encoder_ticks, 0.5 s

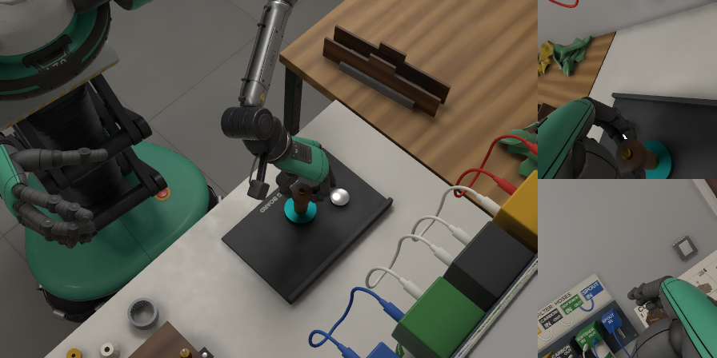R joints 49 27 -13 141 17 -71 97, 510 -100 413, 63 77 -12, 76 -56 33, 96, tips 15 -12 123, 21 106 124, 4 106 125, -13 107 122, -28 104 102. L joints 127 41 -122 103 74 -84 112, 563 214 92, -4 -5 -100, -63 -78 7, 30, tips 16 -24 124, 23 -70 125, 6 -70 125, -10 -41 57, -21 -41 52. Torso joints 182. Base. Camera 946 -171 1128, -37 30 -88, 63 78 0
2606,2356,1902,3655,2242,1238,3157,96,15,-12,123,21,106,124,4,106,125,-13,107,122,-28,104,102,3497,2513,665,3221,2893,1095,3324,30,16,-24,124,23,-70,125,6,-70,125,-10,-41,57,-21,-41,52,182,0,0,2048

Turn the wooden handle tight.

2609,2355,1901,3652,2241,1238,3156,96,15,-12,123,21,106,124,4,106,125,-13,107,122,-28,104,102,3514,2703,642,3284,2925,1471,2559,16,18,-53,115,22,-56,122,6,-56,120,-10,-42,56,-21,-41,51,182,0,0,2048
